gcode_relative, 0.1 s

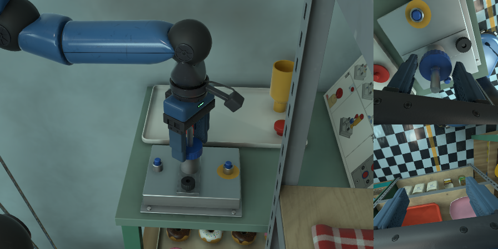R 341 -310 161, 0 0 -100, 0 100 0, 94. L 460 164 104, 0 0 -100, -54 -84 0, 59. Base. Camera 518 -504 682, -7 78 -62, 100 9 -1

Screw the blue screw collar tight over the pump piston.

T2 G91 G1 X0.0 Y0.0 Z0.0 A0.0 B0.0 C1.4 S19.3
